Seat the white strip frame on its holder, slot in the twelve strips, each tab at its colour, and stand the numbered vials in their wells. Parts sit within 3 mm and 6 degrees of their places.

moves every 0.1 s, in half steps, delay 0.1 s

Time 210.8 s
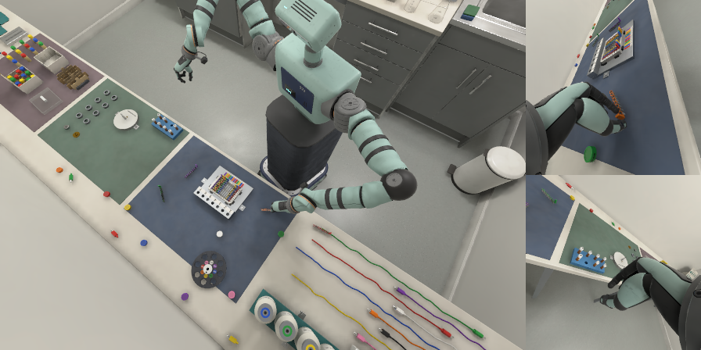C567 R409704451500600500407500463008t512524605i513553605m505536563e467628518 L509747311500600500600500500007t513475604i513447605m505463562e590658306

Lt500495500i500504500
Lt500496500i500504500
Lt500496500i501504500
Lt500495500i501505500
Lt500495500i501505500
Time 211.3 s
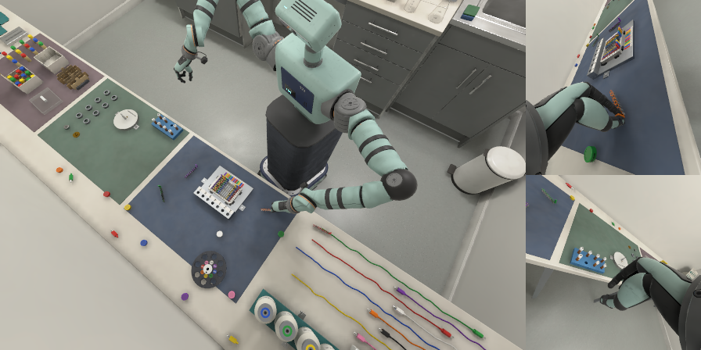C567 R409704451500600500407500463008t512524605i513553605m505536563e467628518 L510747311500600500600500500000t513468605i513453605m505463562e590658306

Lt500497499i500503499
Lt501495497i501505497m500500498
Lm500500497
Lt501490497i501508497
L501496502i501508498m500500497
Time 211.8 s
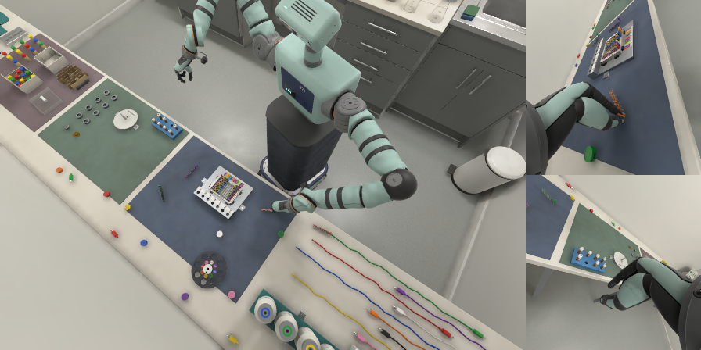C567 R409704451500600500407500463008t512524605i513553605m505536563e467628518 L510747311500600500600500500000t513467604i514455605m505463561e590658306

L501488502
L501480502
L501466502t501492498m500500498
L501456502
L503460503
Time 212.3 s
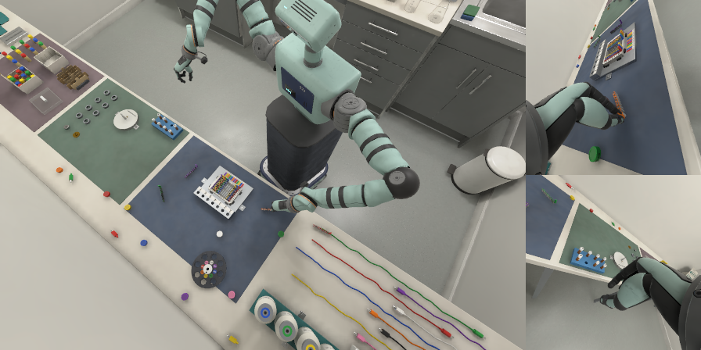C567 R409704451500600500407500463008t512524605i513553605m505536563e467628518 L510743311500600500600500500000t513466605i514454606m505463558e592656307

L503472503
L501486502
hold
hold
hold
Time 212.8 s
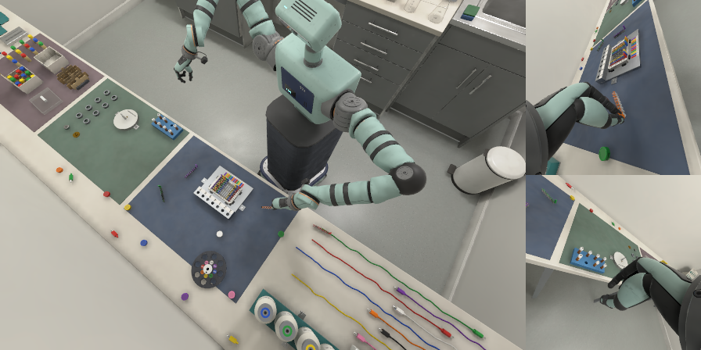C567 R409704451500600500407500463008t512524605i513553605m505536563e467628518 L510737311500600500600500500000t512466605i514454606m505463556e594654309

L501488502498498501500
L498478504500496503500
L495470512501490504500
L490468519501486504500
L487474519500490503500
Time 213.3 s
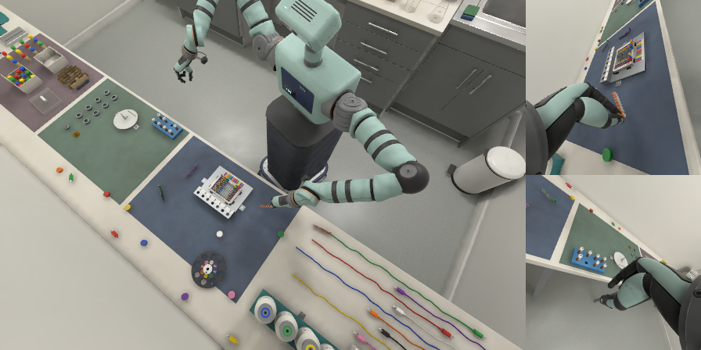C567 R409704451500600500407500463008t512524605i513553605m505536563e467628518 L508733313498600500600502506000t512466605i514454606m505463556e596653309

L489484515500494503500
L495492509
hold
hold
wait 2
B502497503
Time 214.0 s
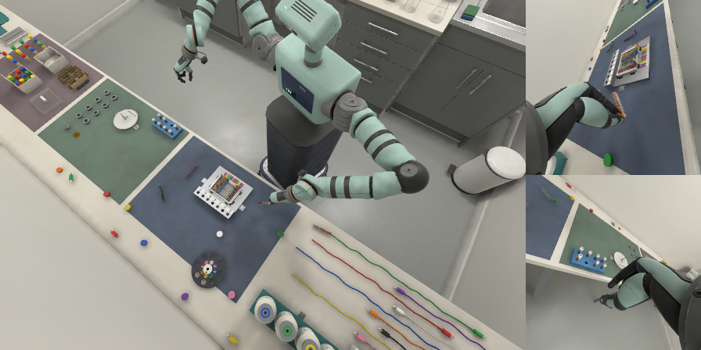C567 R409704451500600500407500463008t512524605i513553605m505536563e467628518 L506730315497600500599503510000t512466605i514454606m505463556e596653309

B510489513
B520478527
B529469539
B535463546
B538460550
